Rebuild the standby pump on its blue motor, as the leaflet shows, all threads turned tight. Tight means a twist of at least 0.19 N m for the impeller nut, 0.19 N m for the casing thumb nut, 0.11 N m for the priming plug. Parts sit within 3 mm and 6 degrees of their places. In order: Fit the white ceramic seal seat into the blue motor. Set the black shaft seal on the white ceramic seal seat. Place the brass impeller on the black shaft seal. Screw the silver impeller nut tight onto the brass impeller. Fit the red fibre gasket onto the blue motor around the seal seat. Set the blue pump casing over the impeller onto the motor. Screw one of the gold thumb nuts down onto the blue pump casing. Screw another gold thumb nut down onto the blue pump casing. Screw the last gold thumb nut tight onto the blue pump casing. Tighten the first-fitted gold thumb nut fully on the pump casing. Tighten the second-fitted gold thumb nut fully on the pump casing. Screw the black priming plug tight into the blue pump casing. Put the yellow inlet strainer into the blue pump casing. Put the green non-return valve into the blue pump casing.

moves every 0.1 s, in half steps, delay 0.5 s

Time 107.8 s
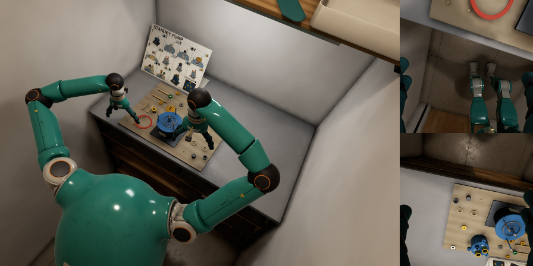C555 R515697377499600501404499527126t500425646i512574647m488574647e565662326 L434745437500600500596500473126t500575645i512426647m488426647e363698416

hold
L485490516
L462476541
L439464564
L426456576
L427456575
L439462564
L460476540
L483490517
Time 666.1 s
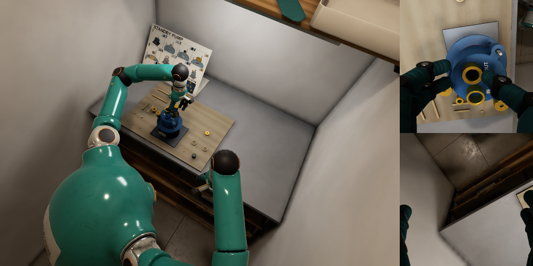C555 R532697323500600501451499587126t500425646i512574647m488574647e532662253 L505737445499600500449499414035t500526645i512474646m488475646e438704463

L590582500500410497500
L577572500501422498500
L557556502501442498500
L530530501500468497500
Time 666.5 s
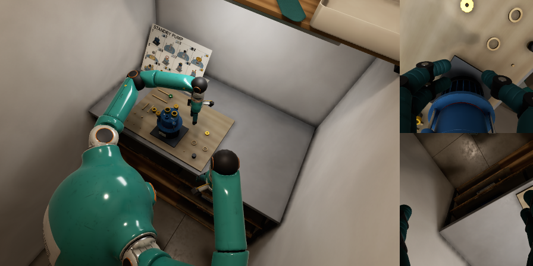C555 R532697323500600501451499587126t500425646i512574647m488574647e531662252 L526754445499600500517500401035t500526645i512474646m488475646e454709460

hold
hold
hold
L497520503
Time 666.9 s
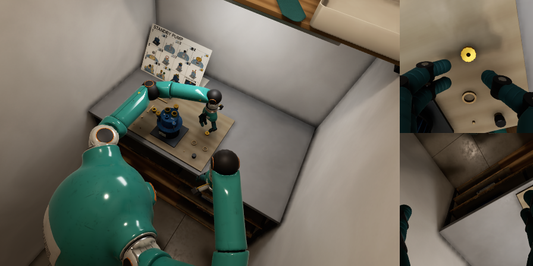C555 R532697323500600501451499587126t500425646i512574647m488574647e531662252 L542769445499600500567500425035t500526645i512474646m488475646e468716454

L493536505
L492540504
L496534502
L500528500
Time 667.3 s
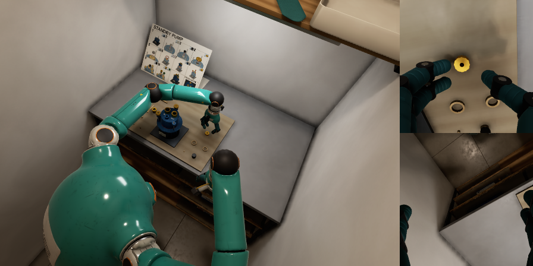C555 R532697323500600501451499587126t500425646i512574647m488574647e531662252 L543770445500600500570500429035t500526645i512474646m488475646e469717454

L501522498
L501512498
hold
hold
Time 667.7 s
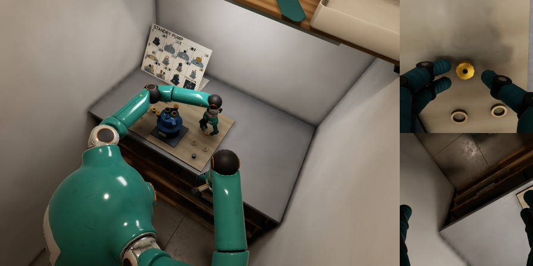C555 R532697323500600501451499587126t500425646i512574647m488574647e531662252 L542778446500600500570499429035t500526645i512474646m488475646e467720454

Lt500496500i500504500m500504500
Li500505500m500505500
Lt500496500
Lt500496500i500505500m500505500
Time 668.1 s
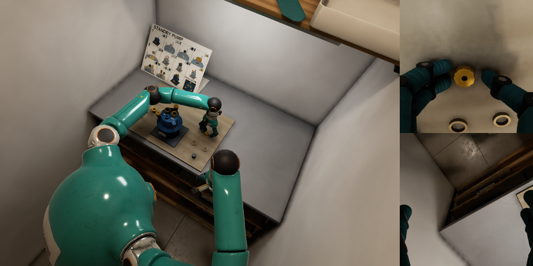C555 R532697323500600501451499587126t500425646i512574647m488574647e531662252 L542781445500600500570499429035t500526645i512474646m488475646e467722454

Lt500496500i500505500m500505500
Lt500496500i500505500m500505500
Lt500496500i500505500m500505500
Lt500496500i500505500m500505500
Lt500501500i500505500m500500499
Li500505500m500499500
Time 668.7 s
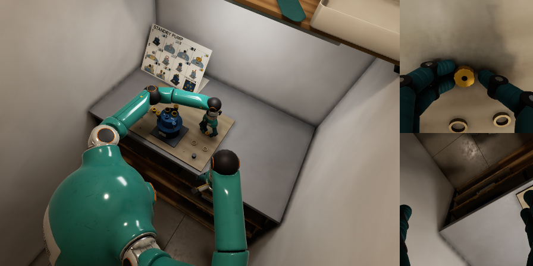C555 R532697323500600501451499587126t500425646i512574647m488574647e531662252 L542781445500600500570499429024t500521645i512480646m488480646e467722454

Lt500495498i500502499m500505498
Lt500489497i500504498m500508498
L500498500t500492498i500501499m500506499
L500492500t500492497i500504498m500506498
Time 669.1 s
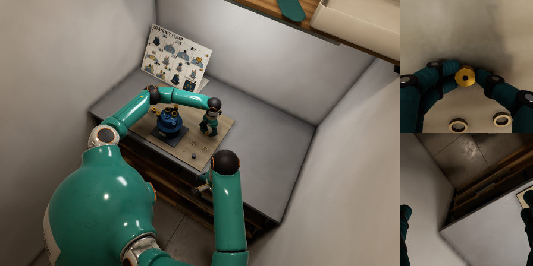C555 R532697323500600501451499587126t500425646i512574647m488574647e531662252 L542781445500600500570499429017t500518646i512485647m488483647e467722454

L500482500t500492497i500506497m500508497
L500472500t500491497m500509497
L500466500i500506498
L498476499
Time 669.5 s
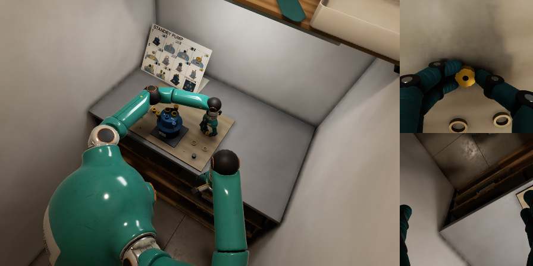C555 R532697323500600501451499587126t500425646i512574647m488574647e531662252 L542781445500600500570499429015t500517645i512486647m488484647e467722454

hold
hold
hold
L480480497500460500500
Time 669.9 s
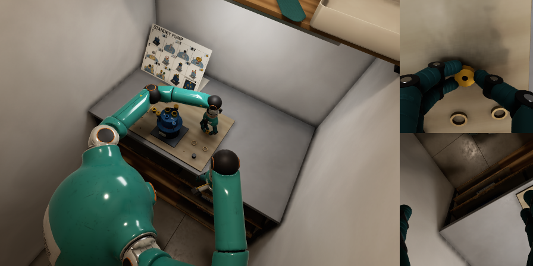C555 R532697323500600501451499587126t500425646i512574647m488574647e531662252 L542775446501600500570499429014t500517645i512487646m488484647e467719454

L456460491500418500500e464474520
L443450488500398500500m500509497e453468524
L443448485499394502500t500490496i500507497m500510496e457470519
L443448485499392502500t500488495i500508497m500511496
L444446486499392502500
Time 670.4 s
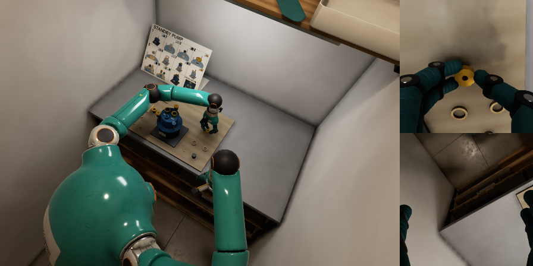C555 R532697323500600501451499587126t500425646i512574647m488574647e531662252 L542774445500600500572499431014t500517645i512487646m488484647e466718455

L442448486497390500500m500511496
L442446486497390500500
L444448486499390502500
L443448485499390502500
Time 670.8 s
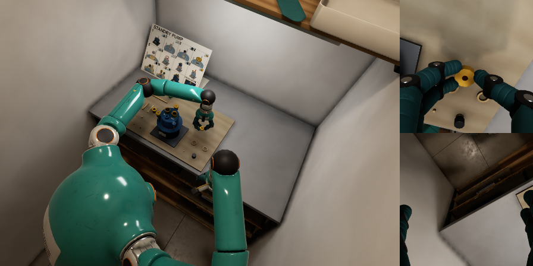C555 R532697323500600501451499587126t500425646i512574647m488574647e531662252 L530763443501600500600499499014t500517645i512487646m488484647e456711460

L443446485499390502500
L443448485499390502500e454462499
L444452486499390502500
L444460486499392502500
